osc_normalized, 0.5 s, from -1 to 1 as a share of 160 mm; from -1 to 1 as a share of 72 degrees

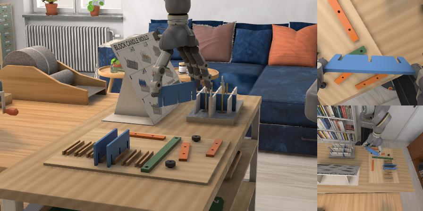R 531 121 951, 0 -1 -100, -44 -90 1, 140, tips 0 -83 177, 30 94 177, 0 80 179, -30 94 176. Camera -26 1428 1264, 41 -87 -26, -90 -43 -1

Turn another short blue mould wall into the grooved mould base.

[-0.014, -0.750, 0.065, 0.001, 0.002, -0.258, -0.64, 0.000, 0.000, 0.000, 0.000, 0.000, 0.000, 0.000, 0.000, 0.000, 0.000, 0.000, 0.000]
